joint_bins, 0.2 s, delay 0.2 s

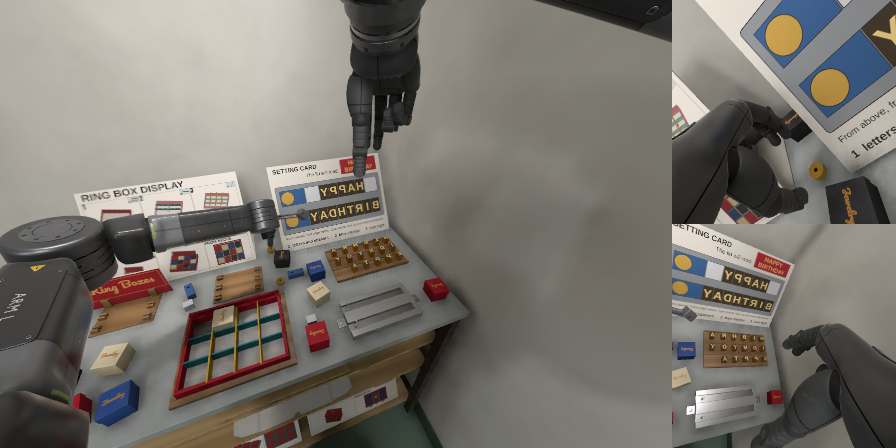R joints 136 5 -83 77 -87 98 -107, 436 66 440, 0 0 -100, 100 0 0, 96, tips 15 -12 123, 24 105 124, 6 106 125, -10 40 66, -21 39 59. L joints 98 52 -105 90 39 -71 84, 617 392 93, 15 22 -97, -82 -52 -24, 57, tips 15 -11 125, 24 -83 125, 7 -83 125, -10 -40 66, -21 -39 60. Torso joints 256. Base. Head 15 31. Camera 117 25 542, 79 22 -58, 26 -97 -2

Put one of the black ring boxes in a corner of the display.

128 128 128 128 128 128 128 255 128 128 128 128 128 128 128 128 128 128 128 128 128 128 128 128 128 128 127 128 129 128 152 128 128 128 128 128 128 128 128 128 128 128 128 128 128 128 128 128 128 128 128 128
